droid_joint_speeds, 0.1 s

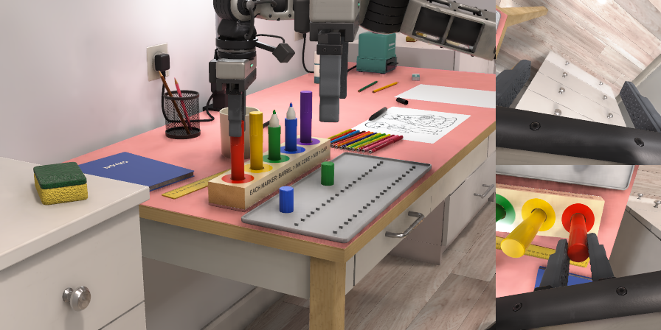R joints 106 4 -102 47 -71 92 -139, 565 -49 886, 1 0 -100, -1 100 0, 23. L joints -15 130 34 98 131 -97 28, 373 322 1022, 0 0 -100, 0 100 0, 110. Torso joints 240. Base. Camera 306 1179 1212, 18 -94 -30, -98 -19 -1

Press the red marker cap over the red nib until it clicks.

[0.21, 0.04, 0.09, 0.08, 0.05, 0.17, 0.06, 0.68, 0.12, -0.06, -0.01, 0.10, -0.01, -0.03, 0.05, 0.00, 0.000, 0.000, 0.000, 0.00]
